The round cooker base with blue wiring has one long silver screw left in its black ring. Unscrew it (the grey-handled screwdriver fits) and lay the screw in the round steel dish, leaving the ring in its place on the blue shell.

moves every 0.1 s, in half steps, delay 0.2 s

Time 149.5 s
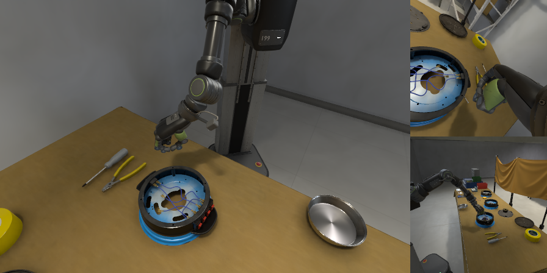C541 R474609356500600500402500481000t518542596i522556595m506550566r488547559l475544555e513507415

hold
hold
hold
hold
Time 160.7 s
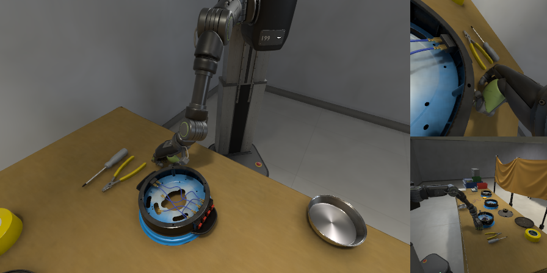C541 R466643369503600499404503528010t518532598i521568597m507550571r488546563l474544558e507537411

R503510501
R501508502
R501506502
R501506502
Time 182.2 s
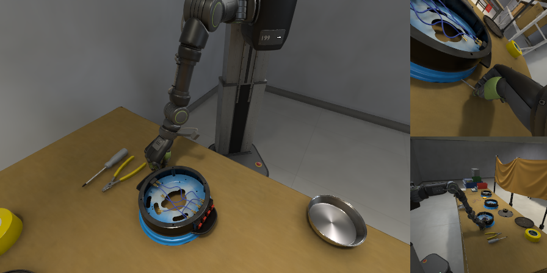C541 R462643367505600505429507430000t516545613i519563612m506550570r488546563l474544558e498528414

Rm500500498r500500498l500500498
Rt500502500r500500498
Rm500500499
Rt501504499i500497499l500501499
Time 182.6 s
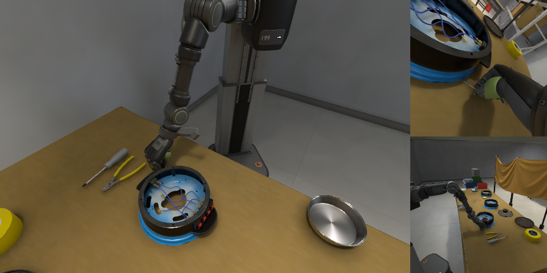C541 R462643367505600505429507430000t516546613i519563612m506550567r488546561l474544555e498528414

hold
Rt501505499r500501499
hold
Rt501504499i500498500
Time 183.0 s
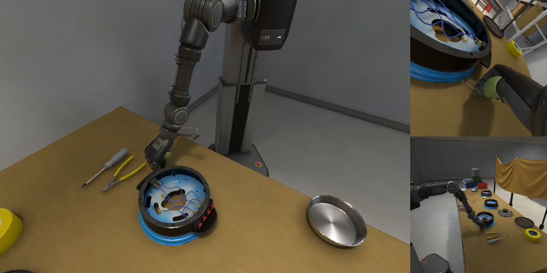C541 R462643367505600505429507430000t516545613i519562612m506550566r488546560l474545554e498528414

R501496502
R501494502t501503499r500500501
R500494500
R500494500m500500501l500500501
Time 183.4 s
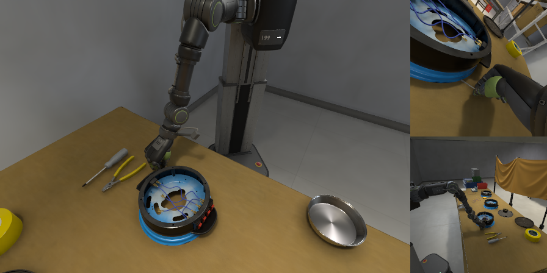C541 R462643367505600505429507430000t516547613i519562612m506550566r488547559l474545554e498527414

R503492501
R503492501
hold
R501496502
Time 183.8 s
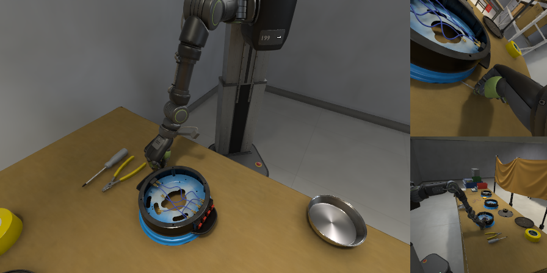C541 R462642367505600505429507430000t516548612i519561612m506550567r488547560l474545555e498527414

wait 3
R503498501
R505498497
R510498494500498500500
R510500494
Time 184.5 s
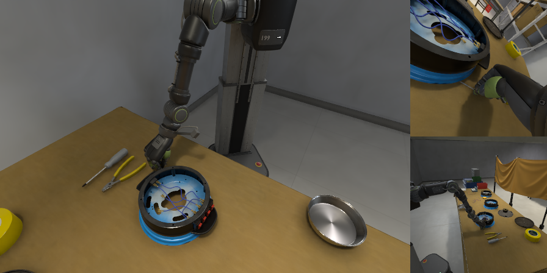C541 R462641367505600505429507430000t516547612i519561612m506550567r488547560l474545555e498526414

R505502497
R502504499
R501504502r500499501
R501504502
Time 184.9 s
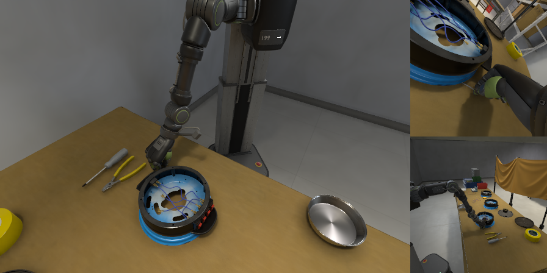C541 R464642365505600505429507430000t516547612i519561612m506550567r488547560l474545555e500527414

R501502502
R501502502
R501502502
hold
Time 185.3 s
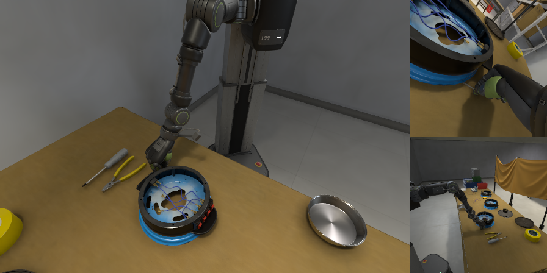C541 R464643365505600505429507430000t516547612i519561612m506550567r488546561l474545555e500528414

R501498502
hold
hold
hold
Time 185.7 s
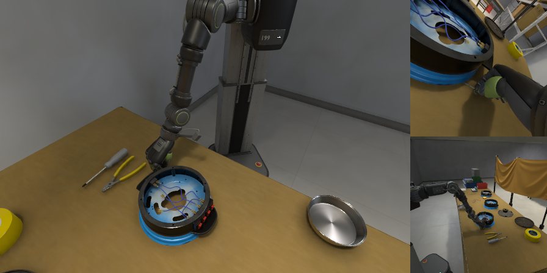C541 R464643365505600505429507430000t517548612i519561612m506550567r488546561l474545555e500528414

hold
hold
R498498504
R494498506497500499500
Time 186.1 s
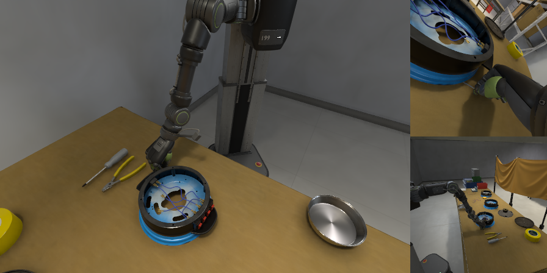C541 R464643365505600505429507430000t517548612i519561612m506550567r488546561l474545555e500528414

R491498508496500498500
R490498511496500498500
R487498513496502498500
R488498515493506497500
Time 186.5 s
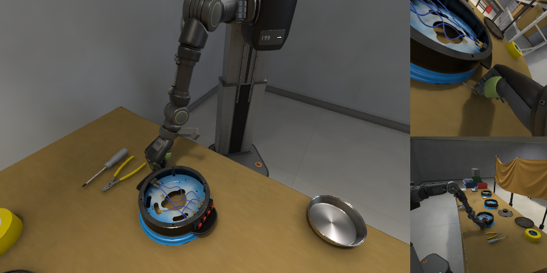C541 R463643366506600504429507430000t517548612i519561612m506550567r488546561l474545555e497528415

R488498515493510497500
R490500518493514497500
R490500518493518497500
R491498520493522497500
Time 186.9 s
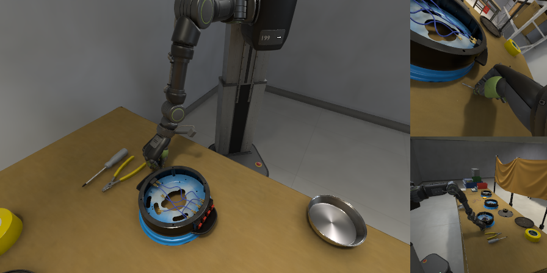C541 R460643368507600501428506431000t517548612i519561612m506550567r488546561l474545555e491527418

R494498520495524496500
R497500521496526498500
R498500520498528501500
R500500522500528500500
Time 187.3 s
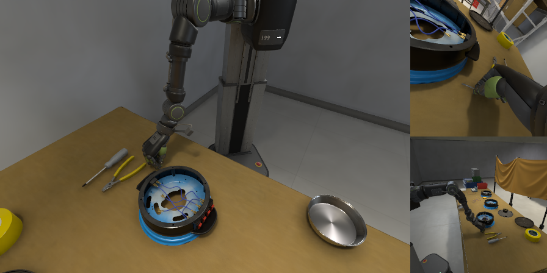C541 R458643372509599495418505442000t517548612i519560612m506550567r488546561l474545555e490526420

R501498521500528500500
R501498521500528500500
R505500518501530502500
R506500517500532500500
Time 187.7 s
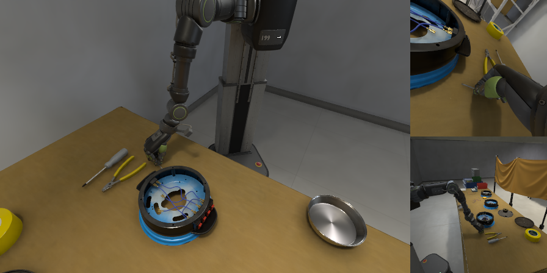C541 R458643376508599492409504459000t517548612i519560612m506550567r488546561l474545555e494526417

R508498516500532500500
R509498518500532500500
R509500518503532501500
R509500518500534500500
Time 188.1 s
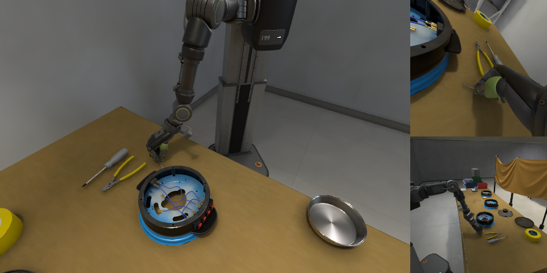C541 R458643379506599490402504479000t517548612i519560612m506550567r488546561l474545555e501526413

R512500516500536500500
R513500518500538500500
R515500519502538499500
R516500521502538499500
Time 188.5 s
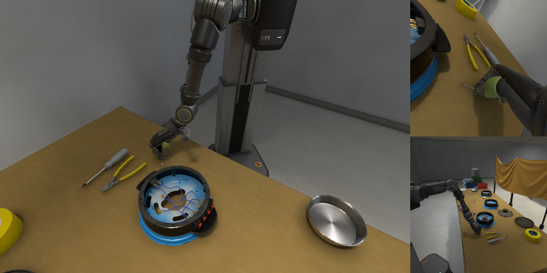C541 R460643382504599489400504502000t517548612i520560612m506550567r488546561l474545555e505526412

R516500521500534500500
R516500521500530500500
R515500519500526500500
R512500516500522500500
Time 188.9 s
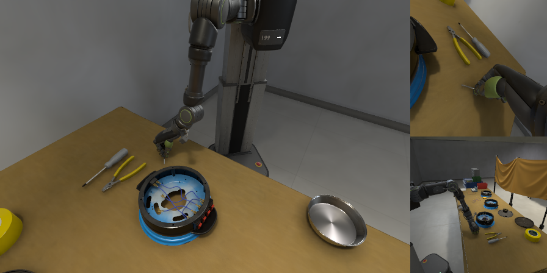C541 R462643385502599489403504524000t517548612i519560612m506550567r488546561l474545555e503526412

R509500514500516500500
R508500512500512500500
hold
Rt500502499
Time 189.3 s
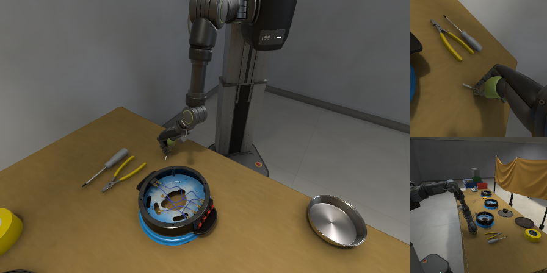C541 R465643388499599489409504541000t517548612i520560612m506550567r488546561l474545555e502526413

hold
hold
R500500500t501501500
R501500497
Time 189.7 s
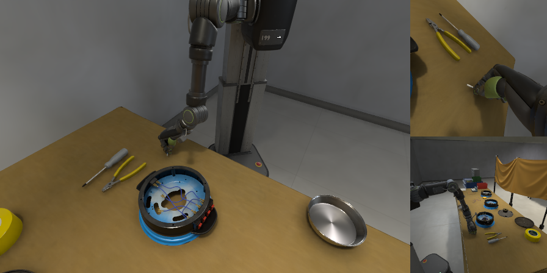C541 R465642389499599489410504543000t516548612i520559612m506550567r488546561l474545555e502526413

hold
R498500497
R499500498
hold
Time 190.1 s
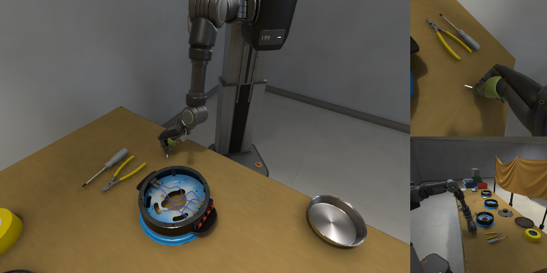C541 R465642388499599489410504543000t516548612i520560612m506550567r488546561l474545555e502526413

R502500499
hold
hold
Rt500501500
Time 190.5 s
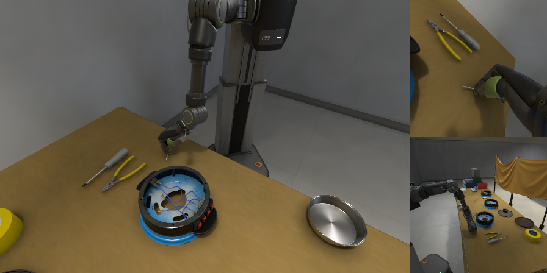C541 R465642388499599489410504543000t517548612i520560612m506550567r488546561l474545555e501526413

hold
R501498502
R501496502t500503499i500498500
R499490498503496501500
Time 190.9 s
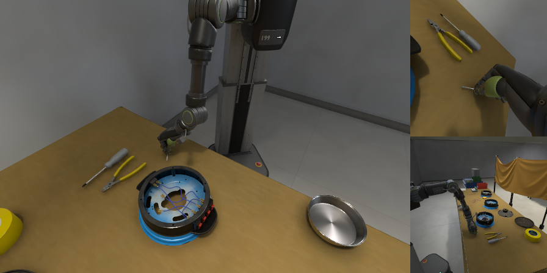C541 R465643388499599489410504543000t517549612i520560612m506550567r488546561l474545555e501526413

R498482494509486499500t501500500
R496474490514478500500t501500500
R498470489517476501500
R500474493513480501500t500501500
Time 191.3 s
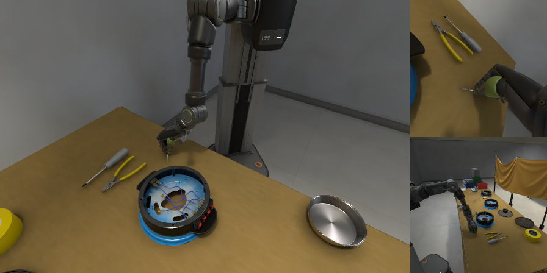C541 R465641387500600491408503540000t516549612i520560612m506550567r488546561l474545555e501525413

R502486496
Rt500502499
hold
R501498502500500500500
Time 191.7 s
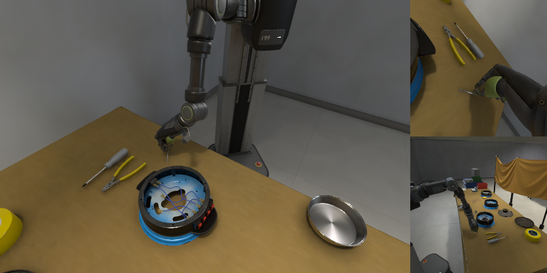C541 R464637386500600500404500528000t516547613i520560612m506550567r488546561l474545555e500522414

hold
R501498502
hold
Rt500499501m500500504r500500503l500499503
hold
R501500502
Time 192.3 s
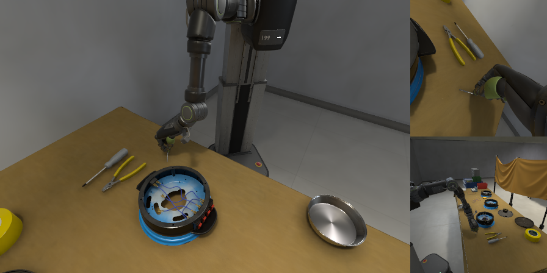C541 R464637386500600500404500528000t516547612i520560612m506550567r488546561l474545555e500522414

hold
Ri500498500
hold
Rt501503500i500499500m500500499r500500499l500500499
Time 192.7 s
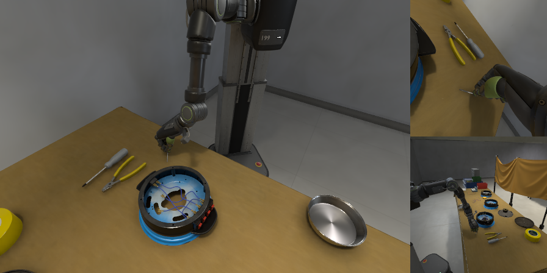C541 R464637386500600500404500528000t516545613i520559612m506550571r488546564l474544558e500522414

Rt501504499
Rt500499500i499506501
Rt500484503i498518502
Rt498467503i498528501
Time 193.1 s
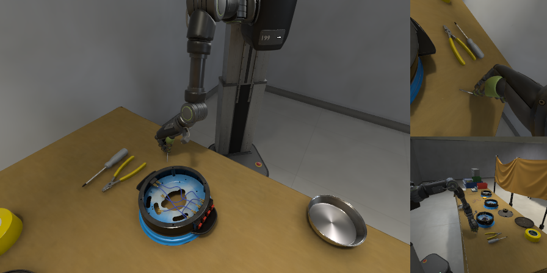C541 R464637386500600500404500528000t516545613i520559611m506550570r488546563l474544557e500522414

Rt500459501i498536497m500500501r500500501l500500501
Rt501470499
Rt502483498
Rt501490498i500505498
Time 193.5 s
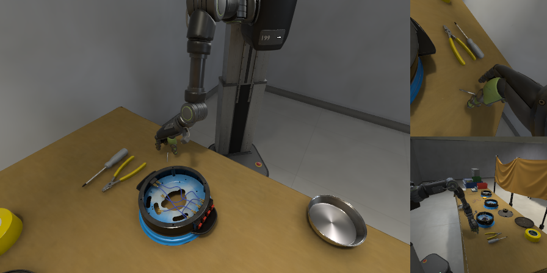C541 R464637386500600500404500528033t515518616i518585613m506550570r488546563l474544557e500522414

hold
Rt500499499i500499501
R501500502500494500500t500506499i500494502
R501500502500486500500t500510495i500490498
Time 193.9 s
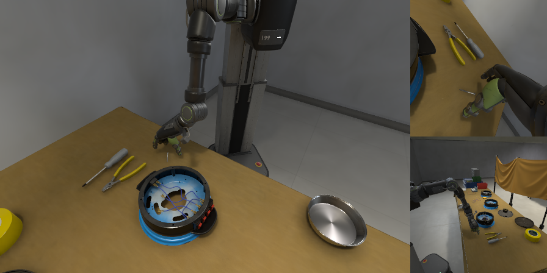C541 R464637386500600500404500528059t517500614i517599609m506550571r488546564l474544558e500522414

R501502502500482500500t500510492i502485488
R501502502500480500500t502512486i502488487
R499502503500480500500t502511487i502492490
R499502503500480500500t501510491i501491497e517498494
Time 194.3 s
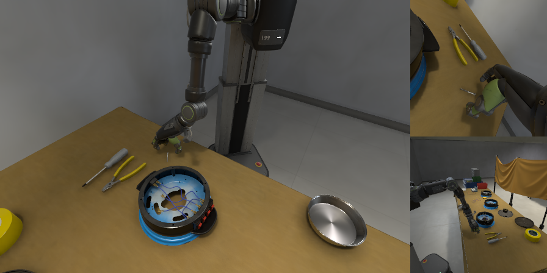C541 R464637386500600500402500521042t517510610i518586607m506550571r488546564l474544558e501522414

R500502500498480501500t500510496i501490499
R501502502498480501500t500511499i501489500
R501502502500480500500t500510500i501495500
R499502503500480500500t500507500i501495500
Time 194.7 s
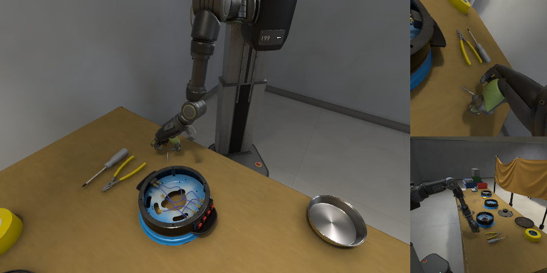C541 R464638386500600500400500505021t518524597i520572597m506550571r488546564l474544558e504521413

R499502503500482500500t500506500
R500502504500484500500t501499498i501495498m500500499r500500499l500500499
R501500502t500496500i500499500m499500500r499500500l500501500
Rt500501500m499500500r499500500l500500501
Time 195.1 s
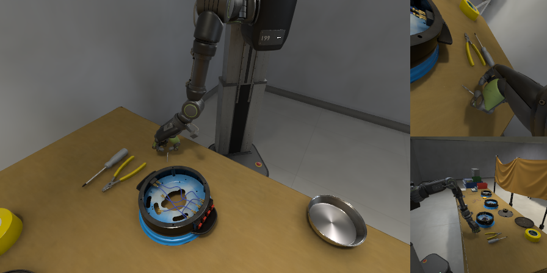C541 R464639386500600500400500492008t519534598i521566597m506550571r488546564l474544558e507521412

R503500501m500500501r500500501l500500501
R501502502m501500500
R501504502t501506496i501494497m501500498r501500499l500500498
R501506502t500501500i500501500m500500499r500500499l500500499
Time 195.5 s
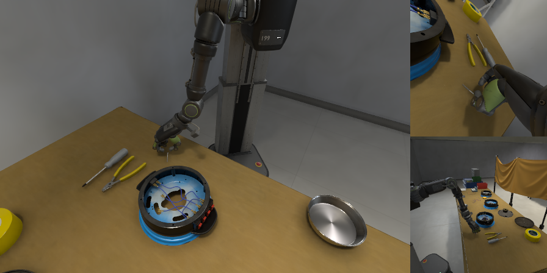C541 R464639386500600500401500489008t519533597i521565597m506550571r487546564l474544558e507521412

R503506501m500500501
R501506502i499503501m500500501l500500501
R501506502r500500501
R501508502
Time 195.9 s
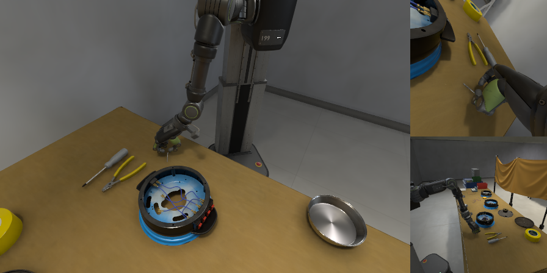C541 R464641386500600500401500489006t519536597i521566597m506550570r488546563l474544557e507523411

R503508501
R501508502
R501506502
R501506502
